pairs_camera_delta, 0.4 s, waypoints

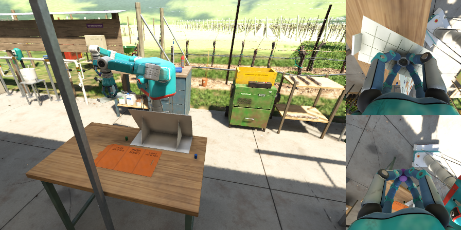R -690 -395 1618, 1 88 47, 96 12 -23, 12, tips 0 -13 123, 12 0 123, 0 13 123, -14 0 123. L -405 -127 1130, 1 88 48, -51 -41 76, 21, tips 0 17 122, 17 0 122, 0 -18 121, -17 0 122. Base. Camera 762, -1 -88 -48

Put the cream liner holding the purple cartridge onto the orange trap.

R: position x=+1 y=+0 z=+0 grip=-12 thumb thumb_x=+0 thumb_y=+11 thumb_z=-6 index index_x=-15 index_y=-4 index_z=-8 middle middle_x=+0 middle_y=-16 middle_z=-9 ring ring_x=+15 ring_y=-4 ring_z=-8 | L: position x=+1 y=-1 z=+0 grip=-15 thumb thumb_x=+0 thumb_y=-10 thumb_z=-5 index index_x=-11 index_y=+3 index_z=-5 middle middle_x=+0 middle_y=+14 middle_z=-7 ring ring_x=+11 ring_y=+3 ring_z=-5 | base forward=+13 left=+1 turn_left=+0.6
